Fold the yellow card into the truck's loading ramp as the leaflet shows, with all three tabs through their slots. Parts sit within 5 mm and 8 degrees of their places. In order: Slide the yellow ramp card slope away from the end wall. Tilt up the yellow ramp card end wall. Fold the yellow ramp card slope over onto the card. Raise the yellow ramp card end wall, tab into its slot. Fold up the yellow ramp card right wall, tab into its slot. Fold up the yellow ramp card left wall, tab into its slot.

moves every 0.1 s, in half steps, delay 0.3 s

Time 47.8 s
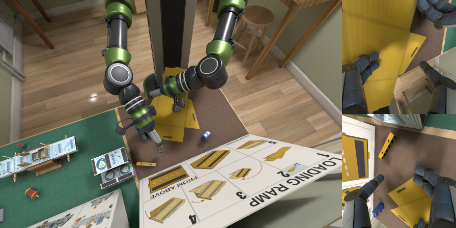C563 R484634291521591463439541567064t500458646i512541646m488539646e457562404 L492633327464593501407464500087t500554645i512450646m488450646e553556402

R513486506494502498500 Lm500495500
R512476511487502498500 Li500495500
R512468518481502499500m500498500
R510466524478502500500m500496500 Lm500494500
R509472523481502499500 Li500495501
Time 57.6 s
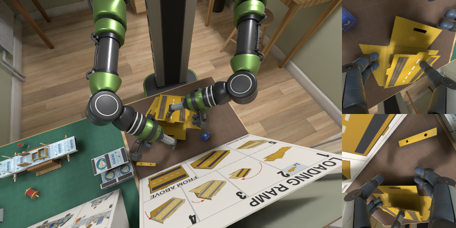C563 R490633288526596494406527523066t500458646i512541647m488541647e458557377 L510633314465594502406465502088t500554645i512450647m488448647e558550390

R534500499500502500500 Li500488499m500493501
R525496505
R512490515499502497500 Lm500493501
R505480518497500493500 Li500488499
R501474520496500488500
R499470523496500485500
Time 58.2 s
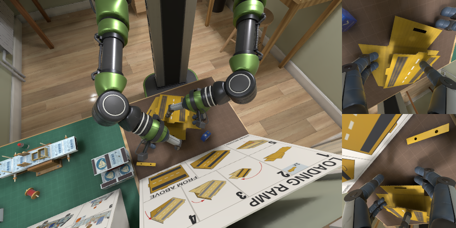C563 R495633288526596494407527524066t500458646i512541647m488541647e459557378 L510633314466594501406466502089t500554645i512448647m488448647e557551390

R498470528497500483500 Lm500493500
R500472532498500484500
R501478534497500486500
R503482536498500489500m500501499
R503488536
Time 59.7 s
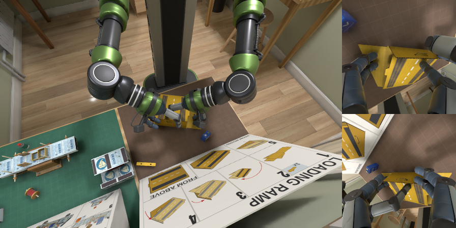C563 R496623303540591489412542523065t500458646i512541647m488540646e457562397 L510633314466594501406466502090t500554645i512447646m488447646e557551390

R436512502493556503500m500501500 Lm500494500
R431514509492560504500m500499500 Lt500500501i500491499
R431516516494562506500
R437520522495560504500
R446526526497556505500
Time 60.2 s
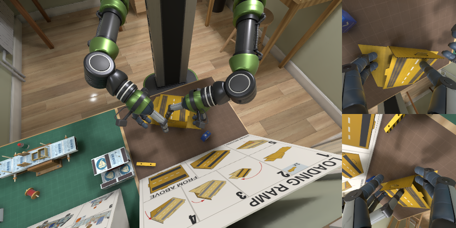C563 R485625302534591475423542548067t500458646i512541647m488543647e457562408 L510633314466594501406466502090t500554645i512446646m488447646e557551390

R459530528497552505500
R478532529497546505500
R494532523497534505500 Lt500500499
R505530511
R513522499499508502500 Li500492500
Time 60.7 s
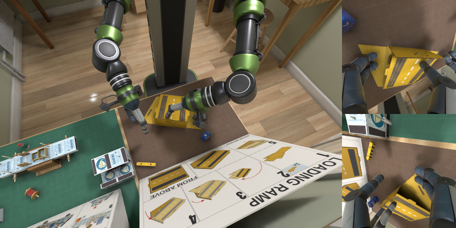C563 R471630307517591461449542575066t500458646i512541647m488542647e458561423 L510633314466594501406466502090t500554646i512447646m488447646e557550390

R516512494
R522510493m500501500 Lm500495501
R523508491
R521508490m500504501
R517506492
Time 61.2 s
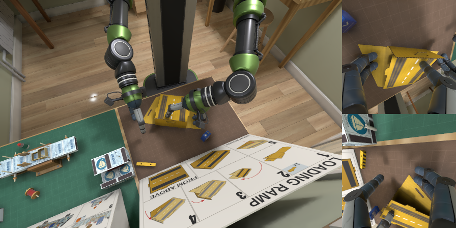C563 R471634309509590458460542582064t500458646i512541647m488539646e457560427 L510633314466594501406466502090t500554645i512446646m488447646e557550390

R517502497m500503502
R516496498 Lm500496500
R517488500 Li500494499
R516480501m500499501
R516474501 Li500495500
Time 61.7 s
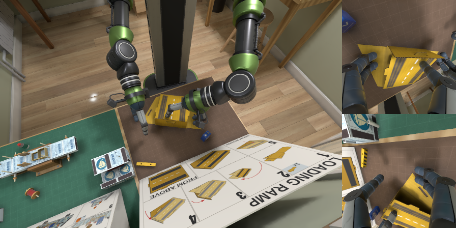C563 R473634308508591458460541582066t500458646i512541647m488542646e456561425 L510633314466594501406466502091t500554645i512446647m488446647e557550390

R517468500m500493500 Lm500498501
R517474500m500491500 Lt500500501i500496501m500499501
R513484499m500489500 Li500497500m500500501
Rm500488500 Lm500501501
Rm500488499 Li500498500
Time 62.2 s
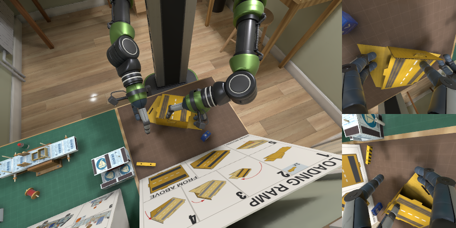C563 R476630307508590458459542581069t500458646i512541647m488548647e455560427 L510633313466594501406466503093t500554645i512444646m488444646e557550390

Rm500487499 Li500498500m500502501
Rm500487499 Li500499500
R507502497m500487500 Lm500502501
Rm500487500
Li500500501m500503502
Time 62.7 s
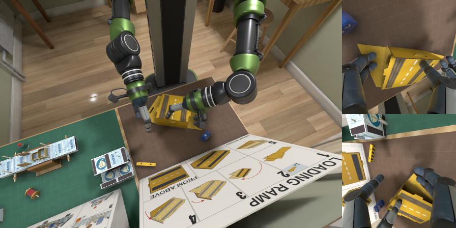C563 R476627308508590458459541581067t500458646i512541647m488545646e455560427 L510633313466594501406466503092t500554646i512445646m488445646e557550390

Lt500499499
Rm500489500 Li500501501
R507502497 Lm500504501
R516494501499504497500 Li500501501
R525486502499506497500 Lm500504501
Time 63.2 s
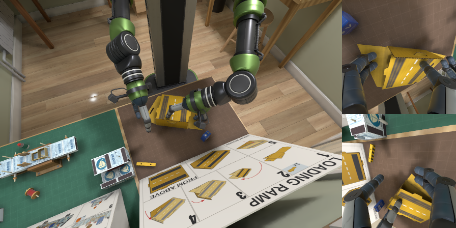C563 R476627308508591458459541582066t500458646i512541647m488541646e455560427 L510633313466594501406466503092t500554646i512445646m488445646e557550389

R533482501499506497500 Li500502501
R534484496m500493500
R531488494m500496500 Lm500504501
R528492495m500499500 Lm500504501
R522496496m500501501
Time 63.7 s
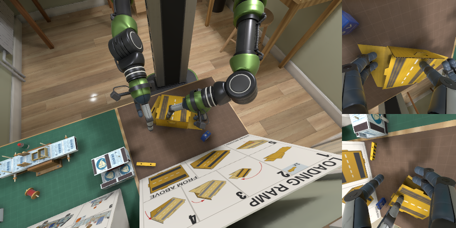C563 R479624308508591458461541582063t500458646i512541647m488536646e454560428 L511633313466594500406466503090t500553645i512446647m488446646e558550390

R518498498m500502501 Li500501501
R516500498m500503501
R513502499m500504500
R513504499m500504500 Li500502501
L496514509t500501501
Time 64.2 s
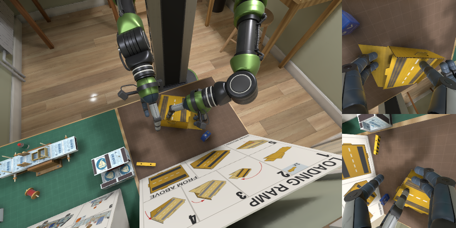C563 R485623307508590458462542583062t500458646i512541647m488535647e453560426 L511633313466594500406466503089t500554645i512447647m488447646e558550390

R498502503m500502500 L499502509
R486502507502500497500t500496500i500503500m500505500 L502490508502500508500t500495501i500505501m500506501
R481500514504490498500 L514480507500488507500t500488500i500513500m500499500
R485492522504474498500i500503500 L527472506497474508500t500489500
R495488528504462498500m500501500 L537470506496464507500t500496500i500503500m500504500
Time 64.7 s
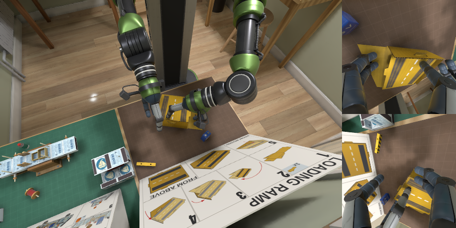C563 R486622307508590458461542582065t500458646i512541647m488541647e452561426 L510633313466594500406466503090t500554646i512446646m488448647e558551390

R508492532506450499500 L545470501494454506500t500499500i500501500m500501500
R518498531506442499500 L553472492493446503500t500498500i500502500m500510500
R525508524507436500500 L558476479493440503500t500489499i500509500m500505500
R527518521507434500500 L557484469492440502500t500498500i500502500m500501500
R525526512509432501500 L550498461493438500500t500499500i500501500m500500499
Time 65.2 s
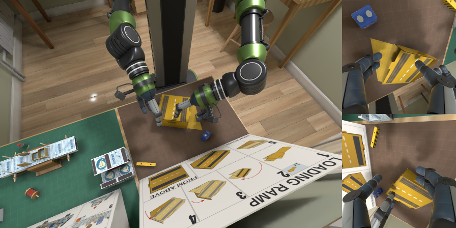C563 R484622311516592464446539575073t500455646i512544647m488545647e455560429 L516628314463593492409462486074t500544646i512456647m488451647e561556402

R523532508509432501500 L538514458493438500500t500504500i500498500m500503500
R517536500509434504500 L517532461491438499500
R514540497509436504500t500503500i500497500m500497500 L497546472491442499500
R511538495508454503500 L490548486494458498500m500502500
R511532498t500514498i500490499m500490499 L489540498
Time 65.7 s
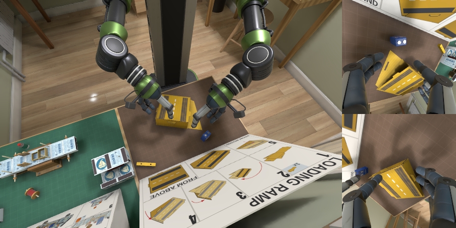C563 R490626315530594481417535542073t500455646i512544647m488545647e457562418 L528626306470591473424460449066t500540646i512460647m488456647e563560414

R509520501502492501500t500502500i500498500m500498500 L489524502
Rt500514498i500490499m500490499 L483512503498498499500
Rt500500501i500501500m500500501 L479510503
R501512503i500501500 L478508500m500497501
Ri500502500 L480508501m500496501
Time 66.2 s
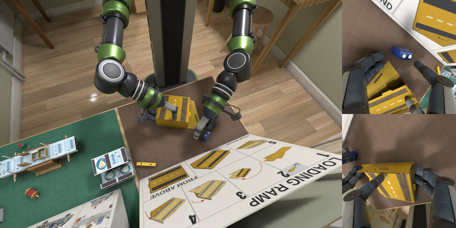C563 R493632314533594494407533516062t500459645i512539646m488539646e457562404 L527634302480590462441458431065t500542646i512459647m488461646e561560415

L482508502
Rt500500501 L484502506
L486494507m500500502
Rm500499499 L483484508
L483478508m500503501
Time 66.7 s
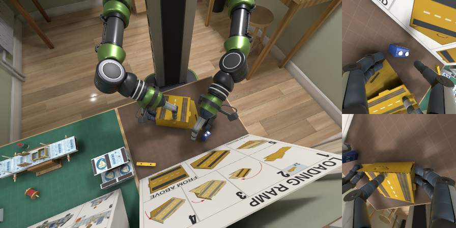C563 R493632315533594493407534516064t500459645i512540646m488540647e457562404 L525634301481591462440459431066t500542646i512459647m488458645e560560413

L482470509
Rt500500502i500499500m500497500 L480470508m500508500
L483478508m500510500
Ri500499500m500496500 L486490507m500511500
L489498505m500512500
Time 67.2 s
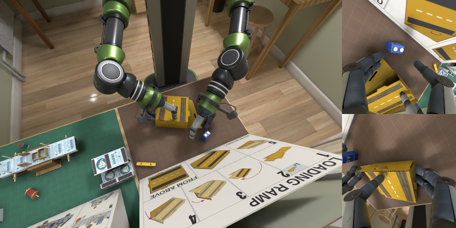C563 R493632314534594493407534516064t500459645i512540646m488542646e457562404 L523630301481590462440459432069t500542646i512459647m488452647e560560415

Rm500495500 Lm500512500
Lm500512500
Lm500513500
Rm500494500
Rt500501500 L489500505501496503500m500513499
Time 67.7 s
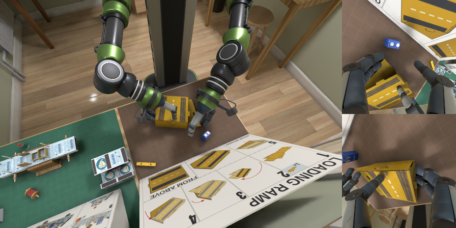C563 R492632315534594493407534516065t500459646i512540646m488542647e457562404 L522627302481591462440459432068t500542646i512459647m488455647e560560416

Rt500501500 L483490508501490503500m500514499
Rt500501500 L476482508499486504500
Rm500493499 L469480506m500512500
Ri500498500 L468484505m500510500
Rt500501500i500499500 L470490502
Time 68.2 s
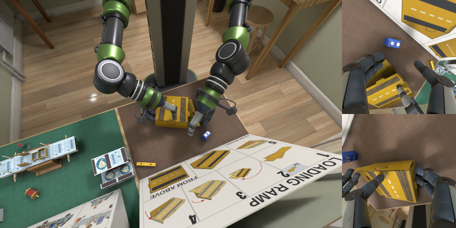C563 R492632315533594493407534516065t500459646i512540646m488541647e457562404 L522626302482591462441459430066t500542646i512459647m488458646e560560417

L473494501m500505501
Rm500494500 L477496502m500501501
Rt500503500 L483498503m500498501
L486500503m500497500
L485502504m500497500
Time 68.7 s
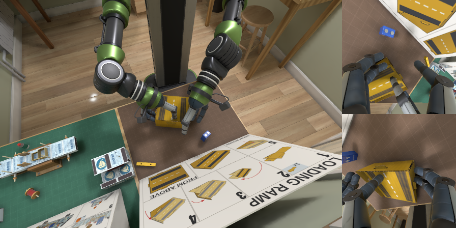C563 R492633315533594493407534516065t500457645i512540646m488540646e457562404 L515623303482591461445458428061t500542646i512459647m488468646e559561418

Rt500503501m500493500 Lm500497500
L487504508m500497500
hold
Rt500503501m500492500 Lm500498500
Lm500498500
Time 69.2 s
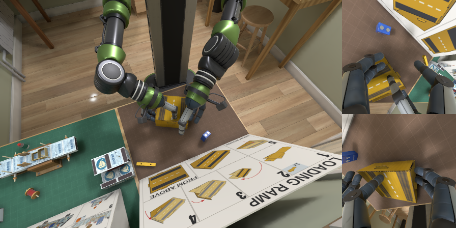C563 R493633315533594494407534516065t500459645i512540646m488541647e457562404 L514622302483590460444458428064t500542646i512459647m488462647e559560417

Rm500491500
hold
R503510502t500499501i500503500m500495500
R502502501t500494501i500508500m500501500 L503502507
R498488499t500497501i500504500m500497500 L516498506502500504500t500504500i500496500m500497500
R486462507t500487500i500510500m500507500 L535480516t500512500i500488500m500487500
R469430518t500481499i500515500m500518500 L553458529t500520500i500480500m500476500
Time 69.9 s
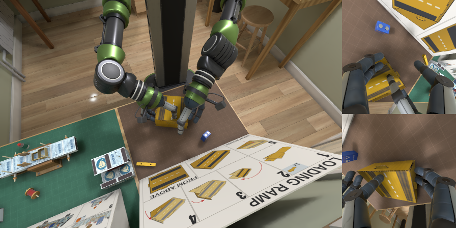C563 R492632315533594494407534516065t500459646i512541647m488541647e457562404 L513622303483590460444458429066t500542646i512459647m488458646e559560417

R459406543t500484499i500515500m500520500 L566438552500500500500t500516500m500483500
R463392562 L571428574
R471398568m500506499 L562428583m500499499
R480412559 L550434577
R489442538 L530456552m500501500
